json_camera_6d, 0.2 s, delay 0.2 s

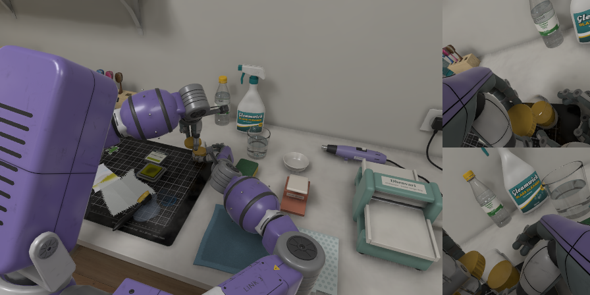R -49 20 989, -67 -5 74, 70 -38 60, 65, tips 15 8 125, 24 89 125, 6 87 125, -10 40 65. L -89 -22 934, -2 80 60, 30 57 -76, 47, tips 15 -16 124, 23 -78 125, 6 -79 125, -10 -43 56. Camera 654, 2 -80 -60
{"right": {"position": [-0.049, 0.020, 0.989], "rotation": [-0.258, -0.922, -0.289, 0.697, -0.385, 0.604], "gripper": 0.065, "thumb": [0.015, 0.008, 0.125], "index": [0.024, 0.089, 0.125], "middle": [0.006, 0.087, 0.125], "ring": [-0.010, 0.040, 0.065]}, "left": {"position": [-0.089, -0.022, 0.934], "rotation": [0.953, -0.168, 0.252, 0.302, 0.574, -0.761], "gripper": 0.047, "thumb": [0.015, -0.016, 0.124], "index": [0.023, -0.078, 0.125], "middle": [0.006, -0.079, 0.125], "ring": [-0.010, -0.043, 0.056]}}

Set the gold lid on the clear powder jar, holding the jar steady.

{"right": {"position": [-0.067, 0.018, 1.009], "rotation": [-0.257, -0.922, -0.290, 0.699, -0.385, 0.603], "gripper": 0.058, "thumb": [0.015, 0.011, 0.125], "index": [0.024, 0.085, 0.126], "middle": [0.006, 0.082, 0.125], "ring": [-0.010, 0.040, 0.067]}, "left": {"position": [-0.085, -0.025, 0.942], "rotation": [0.960, -0.152, 0.233, 0.278, 0.578, -0.767], "gripper": 0.032, "thumb": [0.016, -0.025, 0.123], "index": [0.023, -0.074, 0.125], "middle": [0.006, -0.075, 0.125], "ring": [-0.010, -0.043, 0.056]}}
